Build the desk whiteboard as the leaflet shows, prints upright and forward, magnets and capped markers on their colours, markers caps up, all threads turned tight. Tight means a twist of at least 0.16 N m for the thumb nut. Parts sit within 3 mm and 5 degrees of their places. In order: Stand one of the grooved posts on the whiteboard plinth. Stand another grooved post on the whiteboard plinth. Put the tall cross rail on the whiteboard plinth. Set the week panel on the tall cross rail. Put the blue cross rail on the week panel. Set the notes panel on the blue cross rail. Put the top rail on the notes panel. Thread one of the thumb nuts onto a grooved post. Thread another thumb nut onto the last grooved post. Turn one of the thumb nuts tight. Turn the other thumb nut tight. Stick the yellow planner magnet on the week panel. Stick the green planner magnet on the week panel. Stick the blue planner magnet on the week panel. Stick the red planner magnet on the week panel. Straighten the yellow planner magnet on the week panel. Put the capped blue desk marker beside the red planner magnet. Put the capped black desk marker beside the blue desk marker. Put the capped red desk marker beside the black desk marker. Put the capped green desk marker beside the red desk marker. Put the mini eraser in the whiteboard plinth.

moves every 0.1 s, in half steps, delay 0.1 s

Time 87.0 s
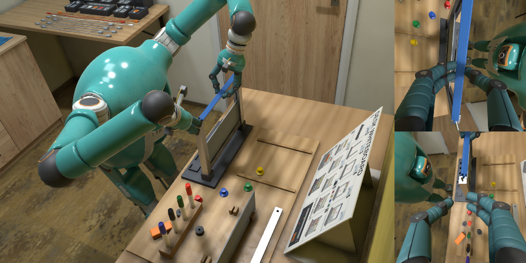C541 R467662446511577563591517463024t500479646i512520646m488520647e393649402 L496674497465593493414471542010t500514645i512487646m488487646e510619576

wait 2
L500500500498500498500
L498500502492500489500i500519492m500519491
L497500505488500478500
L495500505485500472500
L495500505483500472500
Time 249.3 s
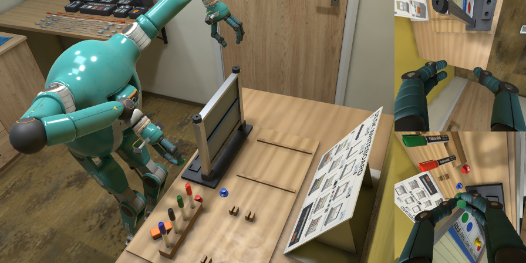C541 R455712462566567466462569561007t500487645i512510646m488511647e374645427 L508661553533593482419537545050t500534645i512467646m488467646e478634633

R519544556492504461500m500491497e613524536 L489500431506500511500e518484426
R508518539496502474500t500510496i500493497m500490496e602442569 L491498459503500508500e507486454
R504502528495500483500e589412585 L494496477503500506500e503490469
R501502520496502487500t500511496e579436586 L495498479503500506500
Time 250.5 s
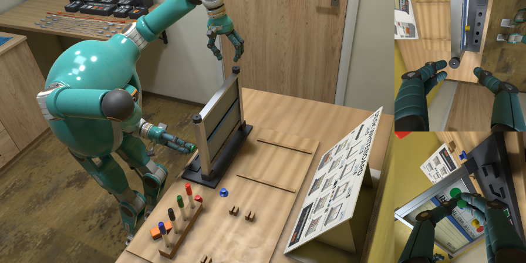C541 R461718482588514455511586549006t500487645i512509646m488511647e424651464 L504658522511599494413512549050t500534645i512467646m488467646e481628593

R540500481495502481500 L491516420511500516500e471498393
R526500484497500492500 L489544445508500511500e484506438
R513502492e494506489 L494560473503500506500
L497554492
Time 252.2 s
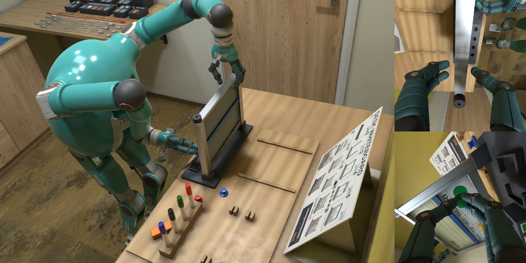C541 R468717479589500455522587545006t500487645i512509646m488511647e427651473 L501673509501600501413500549037t500527645i512474646m488472646e480633578

Lt500495500i500505500m500504500
Lt500495500i500505500m500504500
Lt500495500i500505500m500504500
Lt500495500i500505500m500504500
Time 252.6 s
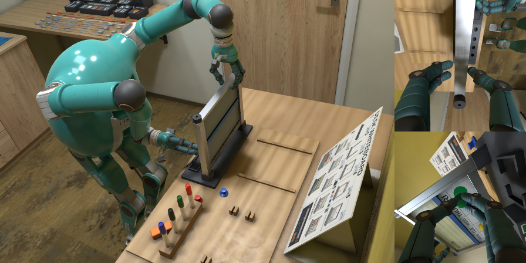C541 R468717479589500455522587545006t500487645i512509646m488511647e427651472 L501673509501600501413500549026t500522646i512480646m488476646e480633578

Lt500495500i500505500m500504500
Lt500501500i500500499m500504501
Lt500501500i500500499m500504501
Lm500504500
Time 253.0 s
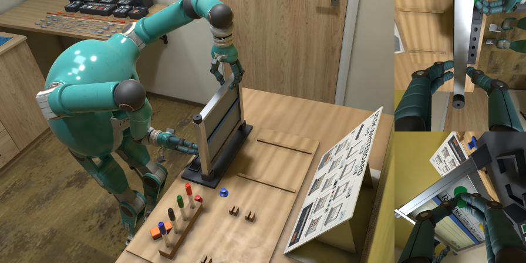C541 R468717479589500455522587545006t500487645i512509646m488511647e427651472 L501673509501600501413500549022t500520646i512481647m488481647e480633578

Lm500506499
Lt500496499i500501500m500502499
Lt500491497i500504499m500505498
Lt500487495i500507498m500507497
Li500507498m500509497
Li500507498
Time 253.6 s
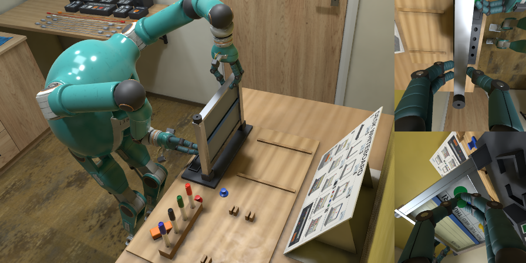C541 R468717479589500455522587545006t500487645i512509646m488511647e427651472 L501673509501600501413500549019t500519645i512482646m488482647e480633578

L500504500t500481492i500514495m500516494
L500510500t500471485i500522491m500524490
L500514500t500470484i500522490m500525489
Rt500511495i500494498m500489495 L500516500500502500500
L500518500i500522491
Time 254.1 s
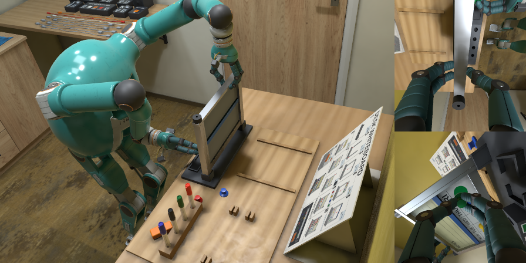C541 R467717479589500455522587545006t500487645i512509646m488511647e427651472 L501674509501600500413501549017t500518645i512483645m488483646e480633579

L502520500
hold
hold
R543500477
R574500460e482488462 L502520500
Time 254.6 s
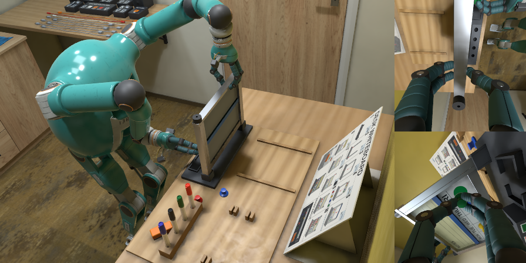C541 R468717478589501455522587545006t500488645i512510646m488511647e427650472 L501674509501600499413502549017t500517644i512483645m488483646e480633579

R546498474e484500462
R507498495i500493497m500491497e490508473 L500520500502500502500
R500498500e493506483
Re493506485 L502520500
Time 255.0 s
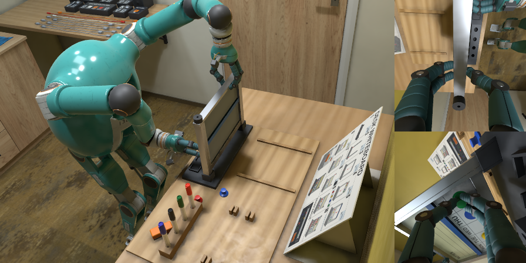C541 R475717474589500455522586545005t500487645i512507645m488511646e424651465 L501674509502600499413502549017t500517644i512483645m488483646e480634579

hold
hold
hold
L502522500
hold
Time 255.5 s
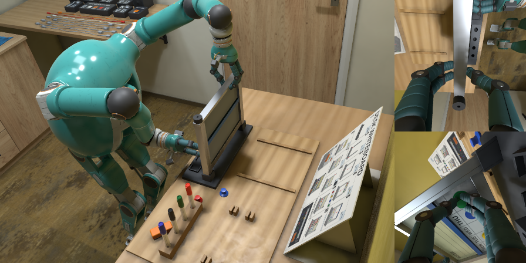C541 R475717474589501455522586545005t500487645i512507645m488511646e424652464 L501674509502600499413502549017t500517644i512483645m488483646e480633579

hold
R504500499
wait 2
R502500500
Re496508488
hold
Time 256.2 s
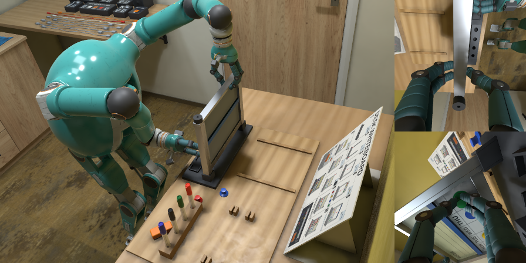C541 R475717474589501455522587545005t500487645i512507645m488511646e424651464 L501674509502600499413502549017t500517644i512483645m488483646e480634579

Rt500509496i500496498m500491497
hold
hold
Re497506492
R500500500
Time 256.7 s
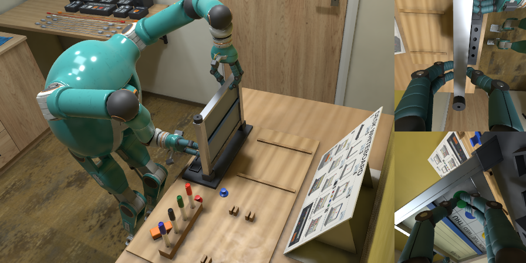C541 R475717474589501455522587545005t500487645i512508645m488511646e423653462 L501674509502600499413502549017t500517644i512483645m488483646e480634579

hold
L500522500
hold
L502522500
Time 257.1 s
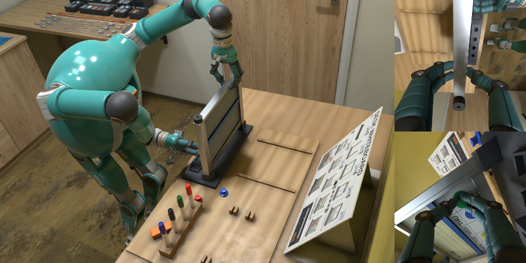C541 R475717474589501455522587545005t500487645i512508645m488511647e423653462 L501674509502600499413502549017t500517644i512483645m488483646e480634579

Re497506494
hold
Re494510487
Rt500510496i500494498m500490496
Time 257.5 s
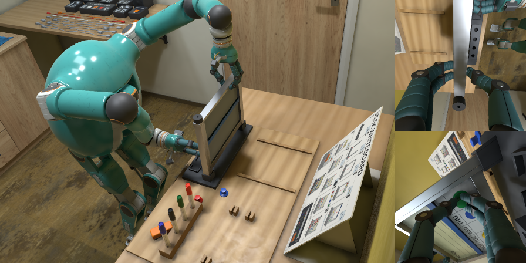C541 R475717475589501455522586545005t500487645i512508645m488511647e422654460 L501674509502600499413502549017t500517644i512483645m488483646e480634579

hold
hold
R500502500
Re494510487
hold
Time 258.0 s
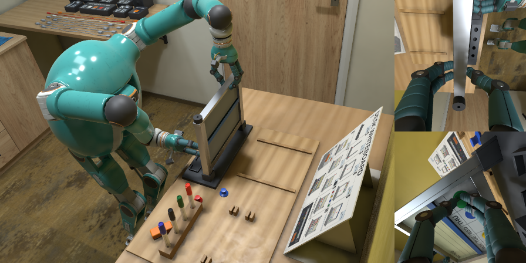C541 R475717475589501455522587545005t500487645i512507646m488511647e421655458 L501674509502600499413502549017t500517644i512483645m488483646e480634579

R500500498
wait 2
Rt500508497i500496498m500492497
Rt500503499i500499499m500497499
Rt500499500i500501500m500501500e497506492
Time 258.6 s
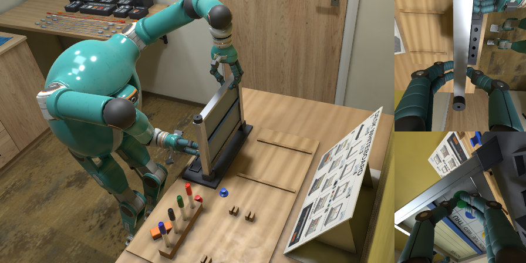C541 R475717475589501455522586545006t500487645i512508646m488511647e421656458 L501674509502600499413502549017t500517644i512483645m488483646e480634579

Rt500498500i500502500m500502500
R502502500t500496500i500503500m500503500
Rt500496500i500505500m500504500
Rt500493500i500512501m500509500
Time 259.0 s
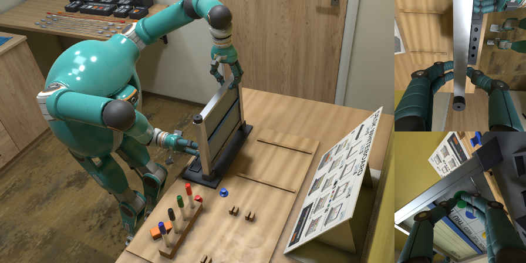C541 R475717474589501455522587545013t500483646i512511646m488515647e420656457 L501674509502600499413502549017t500517644i512483645m488483646e480634579

Ri500513501
Ri500508501m500505500
Ri500503500m500501500
hold
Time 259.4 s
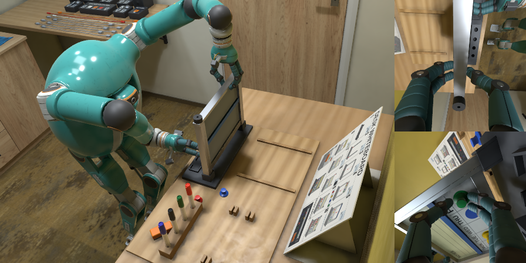C541 R475717475589501455522586545027t500478646i512521647m488521647e420656457 L501674509502600499413502549017t500517644i512483645m488483646e480634579

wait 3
Rt500496500i500504500m500504500e497506494
hold
Ri500503500e494508489
hold
hold
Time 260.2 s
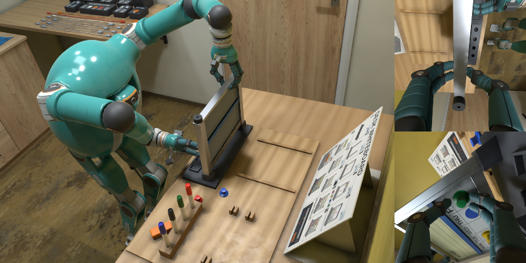C541 R475717475589501455522587545034t500474646i512525647m488525647e419658455 L501674509502600499413502549017t500517644i512483645m488483646e480634579

Re495508493
hold
Re492512487
R494502503e489520480
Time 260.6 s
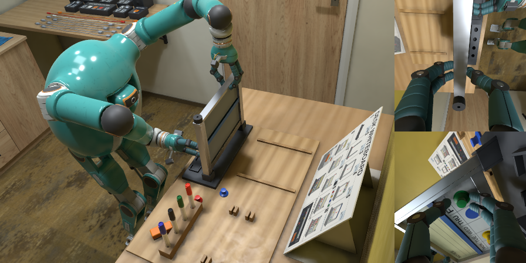C541 R475717475589501455522586545034t500474646i512525647m488525647e418660453 L501674509502600499413502549017t500517644i512483645m488483646e480634579

R483500507e489524482
R474498514509502503500e484524474
R467496522522504513500e477512471
R469492519536506521500e471490468
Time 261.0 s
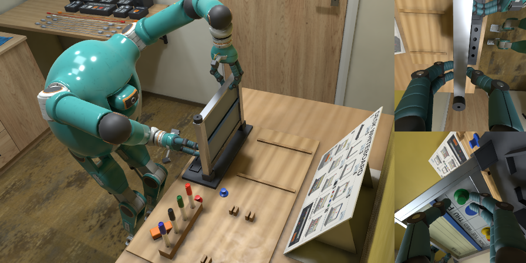C541 R470717477589505454521585549034t500474646i512525647m488525647e414664448 L501674509502600499413502549017t500517644i512483645m488483646e480634579

R480490513545506525500e464472465
R487490508549508528500e455464461
R489490506551508528500e449460462 L502524500
R487486496551508528500 L502522500
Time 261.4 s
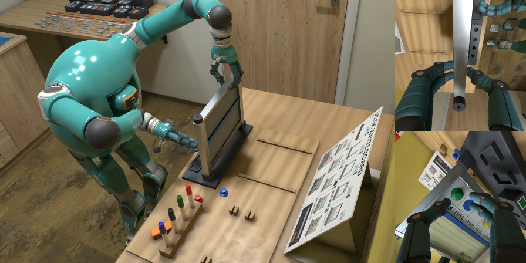C541 R466715480583534456510569572034t500474646i512525647m488525647e408659442 L501674509502600499413502549017t500517644i512483645m488483646e480634579

R485486482550508530500
R479480461547508529500
R475474431541508526500
R474470413531506519500
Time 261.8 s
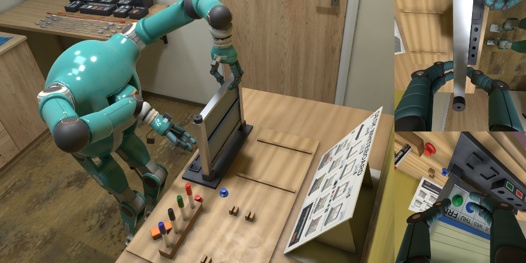C541 R460712475568567471504535593034t500474646i512525647m488525647e381647429 L501674509502600499413502549017t500517644i512483645m488483646e480634579

R478472404523506515500
R494474402519510517500 L502522500
R517476402522516525500
R541484414527518530500
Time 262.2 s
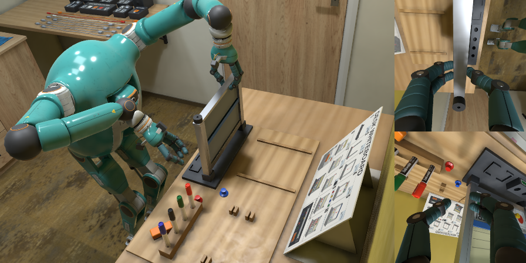C541 R457705455557580481508518598034t500474646i512525647m488525647e362644425 L501674509502600499413502549017t500517644i512483645m488483646e480634579

R560490434532520533500e563492514
R569496452532522535500e591494522
R570500466530522534500
R567504475527520530500
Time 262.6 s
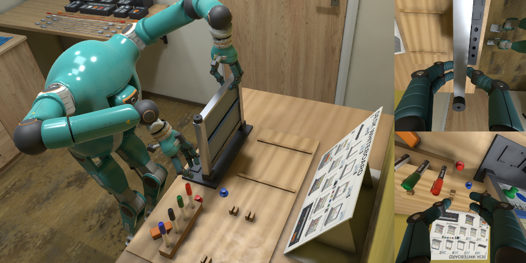C541 R469703442533594495521498598034t500474646i512525647m488525647e380644429 L501674509502600499413502549017t500517644i512483645m488483646e480634579

R562514482525520528500
R555524489522518525500
R552530496520516523500
R535548506515512516500
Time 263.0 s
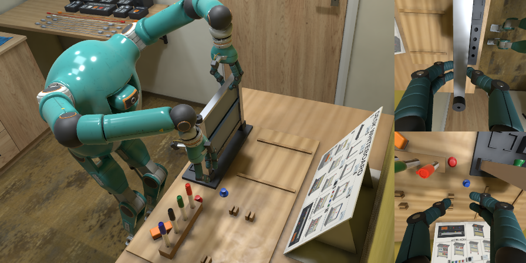C541 R480705439515598509534486593034t500474646i512525647m488525647e396648436 L501674509502600499413502549017t500517644i512483645m488483646e480634579

R517570519507506507500e529534514
R509578519500504502500e511528502
R507572515e508530499
R506556509500500500500e506524499
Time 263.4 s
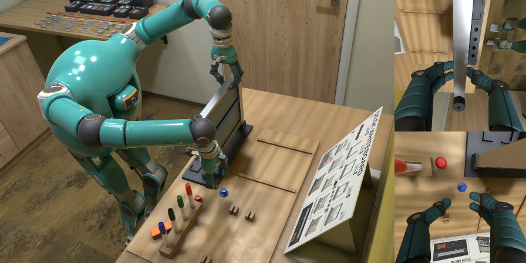C541 R485721443508598516541483590034t500474646i512525647m488525647e406658441 L501674509502600499413502549017t500517644i512483645m488483646e480634579

R505534503
R504518499
hold
R502502500
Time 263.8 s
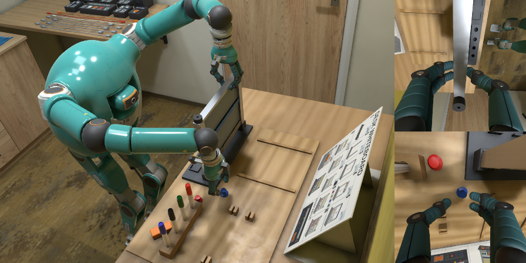C541 R486727444508598516541482590034t500474646i512525647m488525647e407660441 L501674509502600499413502549017t500517644i512483645m488483646e481634579

hold
L502524500
hold
Rt500502500i500498500m500497500
R502508502t500503499m500497499 L502522500
R505516505t500501500i500499500m500498500
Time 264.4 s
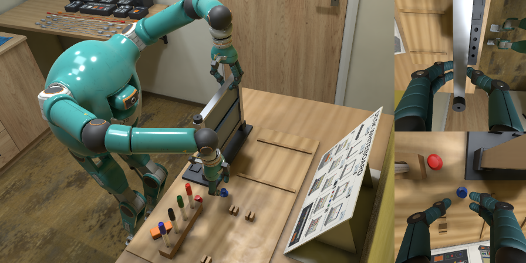C541 R486728445508598516541482590031t500475645i512524647m488524647e407661441 L501674509502600499413502549017t500517644i512483645m488483646e481634579

R508528509t500503499i500498499m500497499
R508540511502500502500t500500501i500499500m500499500
R506540509t500503499i500498499m500498499
R505528505t500506498i500495499m500495499
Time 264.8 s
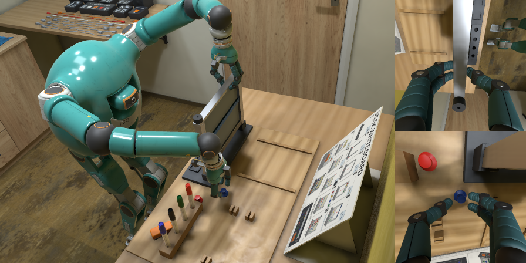C541 R487735447507598517541482589028t500477645i512522646m488522646e409665442 L501674509502600499413502549017t500517644i512483645m488483646e481634579

R504516501t500501500i500499500m500500501
R502508500t500498501i500501501m500501501
Ri500502501
hold
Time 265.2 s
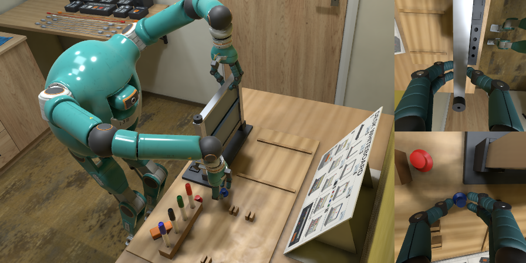C541 R487737447508598517541482589027t500477645i512522646m488521647e409666442 L501674509502600499413502549017t500517644i512483645m488483646e481634579

Rt500501500i500499500m500498500
Rt500505500i500495500m500495500
Rm500495500
Rt500505500i500495500m500494500
Rt500505500i500495500m500494500
Rt500505500i500495500m500494500
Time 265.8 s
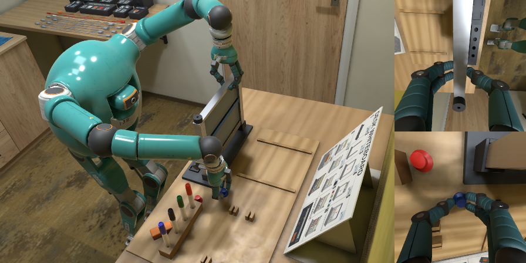C541 R487737447508598517541482589017t500483645i512517647m488515647e409666442 L501674509502600499413502549017t500517644i512483645m488483646e481634579

Rt500505500i500495500m500494500
Rt500501500i500495500m500499500
Rt500499500i500495500
Ri500495500
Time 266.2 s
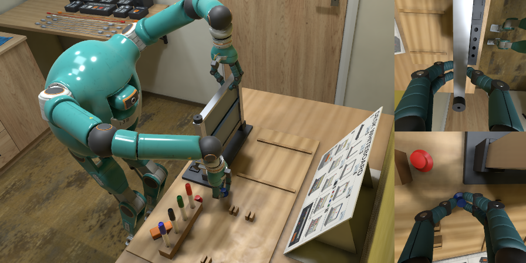C541 R487737447508598517541482589010t500485646i512511647m488513648e409666442 L501674509502600499413502549017t500517644i512483645m488483646e481634579

Rt500503499i500499500m500496499
Rt500508497i500498498m500494497
Rt500510496i500497497m500492497
Ri500496498
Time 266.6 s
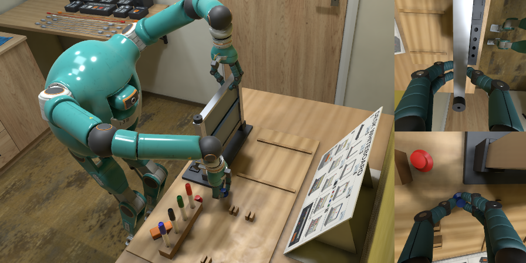C541 R487737447508598517541482589008t500486645i512510646m488511647e409666442 L501674509502600499413502549017t500517644i512483645m488483646e481634579

Rt500508497
hold
hold
R499486496
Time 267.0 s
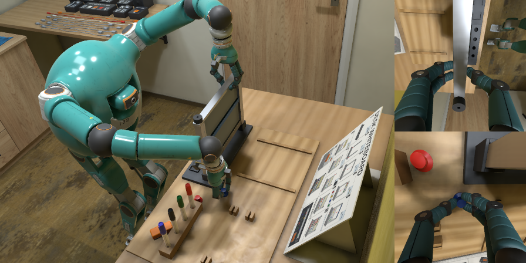C541 R487737447508598517541482589007t500487645i512510646m488511647e409666442 L501674509502600499413502549017t500517644i512483645m488483646e481634579

R499466494500500498500
R496442488494504489500
R491426483490508477500e441438463
R489430480484514462500
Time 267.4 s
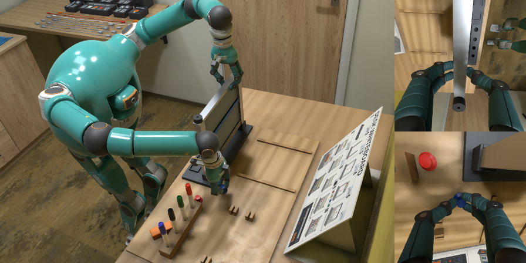C541 R486727445514598513542482589007t500487645i512510646m488511647e402657437 L501674509502600499413502549017t500517644i512483645m488483646e480634579

R492446477480518451500
R500452465479518447500
R509444454481516446500 L502524500
R498446462483514448500t500509497i500495498m500492497
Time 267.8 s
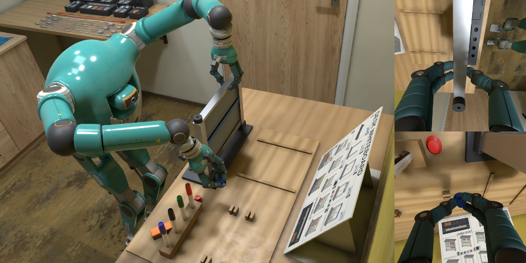C541 R485716439545589497546480587007t500487645i512510646m488511647e387650430 L501674509502600499413502549017t500517644i512483645m488483646e480634579

R481452481485512448500 L502522500
R464460504488510451500
R455470520490508453500
R452476528491508455500e430548479 Le504508501
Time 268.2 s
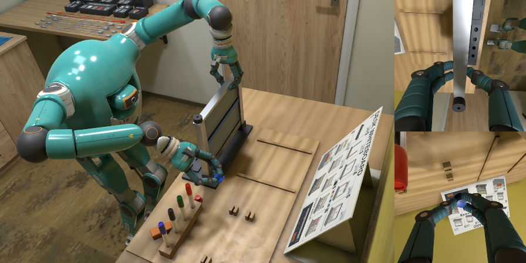C541 R480703435576561480545471585007t500487645i512509646m488511647e365650424 L501675509502600499413502549017t500517644i512483645m488483646e480634580

R445478537490508453500t500509496i500494498m500491497e436564482 Le504508497
R438476544488510449500t500510495i500493497e445564485
R439484559488510449500
R445494576490508449500m500490496
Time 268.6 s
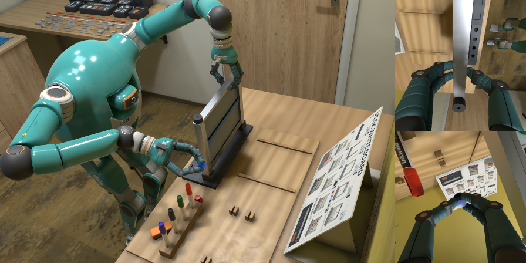C541 R467698444591529471538464585006t500487645i512509646m488512647e354664421 L501674509502600499413502549017t500517644i512483645m488483646e480634580

R464504577493504457500t500510496e524618500 L502522500
R485510557496504474500e516644510
R496516537498506486500e507640519
R499514531496504490500e508610525 Lt500476487
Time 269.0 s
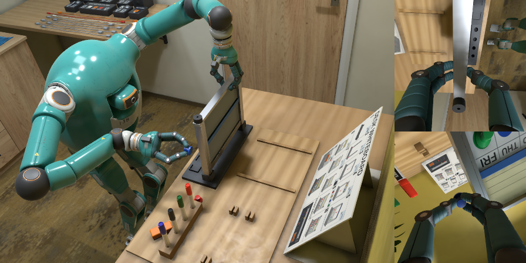C541 R461698459594503467531459585006t500487645i512509646m488511647e357691422 L501677509501600500413501549000t500507640i512490643m488491643e481635580

R498516535497502492500e514578524 L498504500t500482491i500516494m500517493
R500520540499502492500 L498508500
R512534561499502494500 L500512500
R523552581499502496500 L500516500
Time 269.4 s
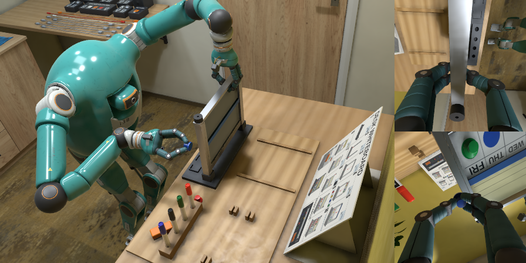C541 R461701467594497465530458586006t500487645i512509646m488511647e363708429 L501677509502600499413502549000t500507641i512491643m488492644e481635580

R529558591e570588568 L500520502
R532556588e566570568
R540548571e554550560
R546540549e542532548
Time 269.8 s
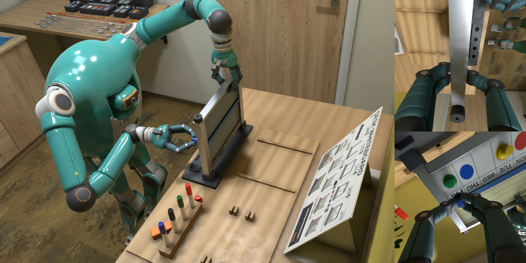C541 R467713486593495465530458586006t500487645i512509646m488511647e378724443 L501678509502600499413502549000t500507641i512491643m488492643e481635580

R540524522e528512524
R526510500
R513502494
L502516500
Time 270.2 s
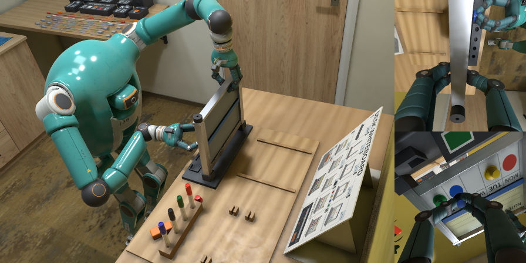C541 R475717490593495464530458586006t500487645i512509646m488511647e382726447 L501678509502600499413502549000t500507641i512491643m488492643e481635580

hold
hold
R502504498503504506500
R501508496504508512500
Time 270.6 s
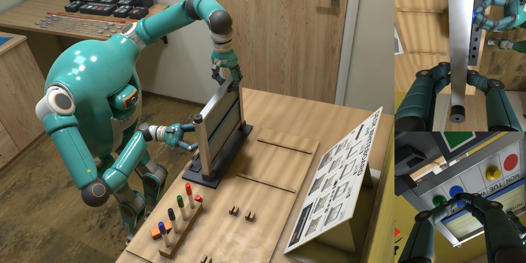C541 R475717490593497463532458585006t500487645i512509646m488511647e382726447 L501678509502600499413502549000t500507641i512491643m488492643e481635580

R502506498503506508500
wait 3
Lt500486493i500512495m500512495
Lt500495498i500504499m500504499
Lt500501500i500499500m500499500
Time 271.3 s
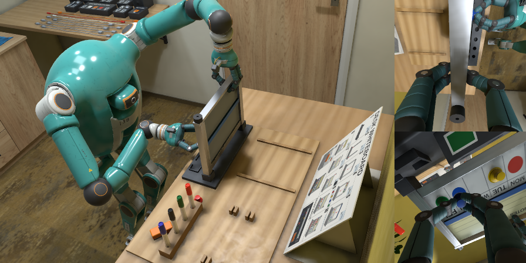C541 R475718490592501461536458583006t500487645i512509646m488511647e383727448 L501678509502600499413502549000t500507641i512491643m488492643e481635580

Lt500502500i500498500m500498500
Lt500503500i500497500m500497500
Lt500504500i500496500m500496500
R500500500 Lt500516502i500486502m500485502
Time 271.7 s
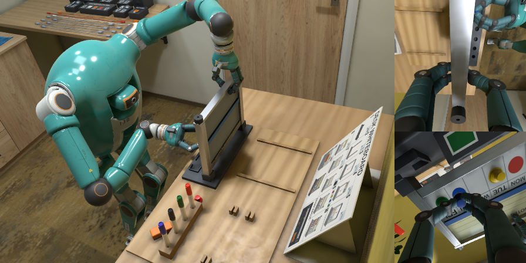C541 R475718490592501461536458583006t500487645i512509646m488511647e383727448 L501680509501600500413501549004t500510642i512489644m488489644e482636580

Lt500521503i500481502m500480502
Lt500518503i500483502
Lt500511502i500489501m500489501
Lt500505501
